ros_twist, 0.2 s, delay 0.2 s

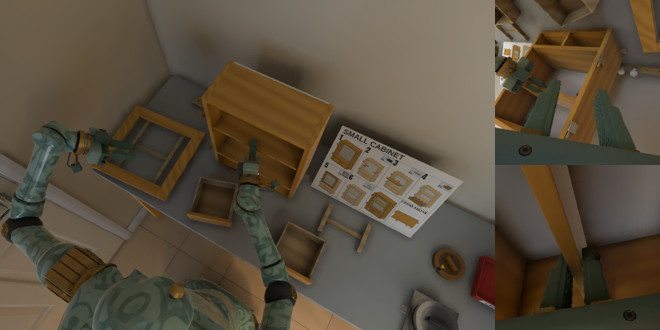R 641 100 271, 91 42 1, 1 1 -100, 12. L 395 408 333, 49 -58 -65, 58 77 -25, 36. Base. Camera 207 -136 1181, 36 21 -91, 50 -86 -1

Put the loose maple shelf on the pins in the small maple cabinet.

right_twist: {linear: {x: -0.001, y: 0.000, z: -0.005}, angular: {x: 0.00, y: 0.00, z: 0.00}}
right_gripper: {position: 0.001}
left_twist: {linear: {x: 0.000, y: 0.000, z: 0.000}, angular: {x: 0.00, y: 0.00, z: 0.00}}
left_gripper: {position: 0.036}
cmd_vel: {linear: {x: 0.000, y: 0.000}, angular: {z: 0.00}}
